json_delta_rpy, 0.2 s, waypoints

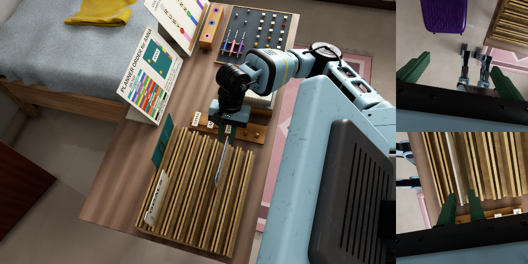R 467 -251 136, -1 40 -92, 100 1 -1, 22. L 370 224 389, 0 0 -100, 0 -100 0, 110. Base. Camera 356 151 1036, 20 -40 -89, -95 -29 -9

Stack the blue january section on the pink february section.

{"right": {"position": {"x": 0.0, "y": 0.0, "z": -5.0}}, "left": {"position": {"x": 0.0, "y": 0.1, "z": 0.0}}}
